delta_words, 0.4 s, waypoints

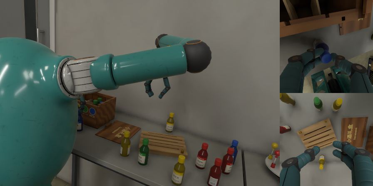R 107 269 886, 0 100 0, -91 0 41, 28, tips 0 -23 145, 12 22 146, -12 22 147. L -265 429 970, 24 95 -20, 73 -31 -61, 14, tips 0 16 145, 12 -14 146, -12 -15 147. Base. Camera 541, 4 29 96, 99 -12 0

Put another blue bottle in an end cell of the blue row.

R right 0 open 1t500500500i500500500m500500500 L up 60 away 1 tipaway 0 close 14t500489496i500507497m500510496
